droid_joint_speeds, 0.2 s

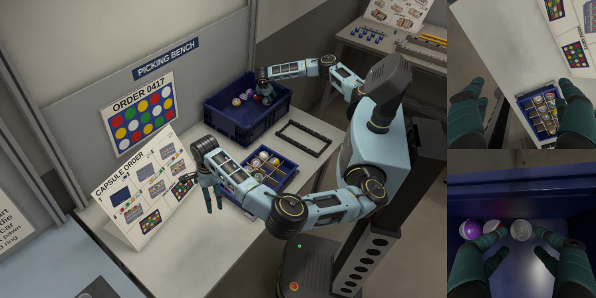R joints 84 65 -100 74 -114 84 39, 488 -551 86, -8 -45 -89, -91 40 -11, 41, tips 19 -29 130, 19 29 131, -19 29 131, -19 -29 131. L joints 107 43 -101 78 -78 93 -16, 550 254 250, 0 0 -100, 64 -77 0, 112, tips 18 66 131, 19 -66 131, -19 -66 131, -19 66 131. Torso joints 759. Base. Camera 311 874 1160, 19 -66 -72, -96 -28 0

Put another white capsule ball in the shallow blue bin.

[-0.12, -0.04, -0.03, -0.14, 0.00, -0.17, -0.03, 0.63, 0.000, 0.000, 0.000, 0.000, 0.000, 0.000, 0.000, 0.000, 0.000, 0.000, 0.000, 0.000, 0.00, 0.00, 0.00, 0.00, 0.00, 0.00, 0.00, 0.00, 0.000, 0.000, 0.000, 0.000, 0.000, 0.000, 0.000, 0.000, 0.000, 0.000, 0.000, 0.000, 0.000, 0.000, 0.000, 0.00]
